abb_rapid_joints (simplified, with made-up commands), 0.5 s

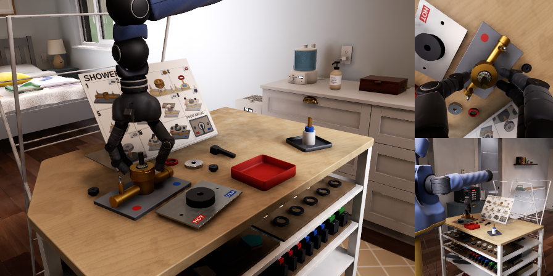R joints 94 7 -105 81 -77 7 138, 786 108 83, 0 0 -100, 90 44 0, 59, tips 0 -42 177, 15 39 178, -15 40 178. Torso joints 743. Camera 233 694 420, 50 -80 -33, -85 -52 -4
MoveAbsJ [94.4,7.4,-105.0,81.0,-76.7,7.1,137.8], v10, fine, tool0;
g_MoveTo 58.7;
Set_thumb [0.0,-41.6,176.6];
Set_index [15.2,39.5,177.7];
Set_middle [-15.2,39.8,177.8];
Set_torso [742.5];

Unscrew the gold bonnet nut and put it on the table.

MoveAbsJ [94.9,7.3,-106.0,81.3,-75.9,7.6,139.2], v10, fine, tool0;
g_MoveTo 57.8;
Set_thumb [0.0,-39.2,176.6];
Set_index [15.2,37.6,177.8];
Set_middle [-15.2,37.5,177.9];
Set_torso [740.4];
